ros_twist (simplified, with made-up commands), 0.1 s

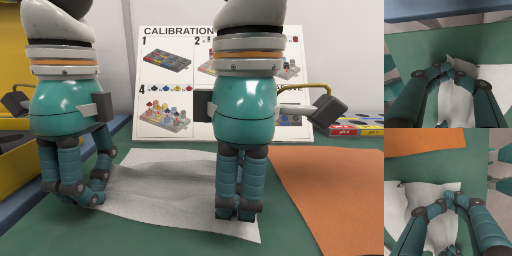R 364 -48 841, -1 0 -100, -99 16 1, 0, tips 0 2 142, 12 0 144, -12 1 145. L 393 131 836, -2 1 -100, 99 -17 -2, 0, tips 0 7 142, 12 -2 145, -12 -2 144. Base. Head 0 20. Camera 195 0 999, 94 0 -34, 0 -100 0

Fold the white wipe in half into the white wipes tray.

right_twist: {linear: {x: 0.006, y: -0.008, z: 0.036}, angular: {x: 0.00, y: 0.00, z: 0.00}}
right_gripper: {position: 0.032}
right_thumb: {thumb_x: 0.000, thumb_y: -0.108, thumb_z: 0.017}
right_index: {index_x: 0.000, index_y: 0.069, index_z: 0.008}
right_middle: {middle_x: 0.000, middle_y: 0.107, middle_z: 0.009}
left_twist: {linear: {x: 0.000, y: 0.000, z: 0.000}, angular: {x: 0.00, y: 0.00, z: 0.00}}
left_gripper: {position: 0.000}
left_thumb: {thumb_x: 0.000, thumb_y: 0.000, thumb_z: 0.000}
left_index: {index_x: 0.000, index_y: 0.000, index_z: 0.000}
left_middle: {middle_x: 0.000, middle_y: 0.000, middle_z: 0.000}
cmd_vel: {linear: {x: 0.000, y: 0.000}, angular: {z: 0.00}}
head: {pan: 0.00, tilt: 0.00}
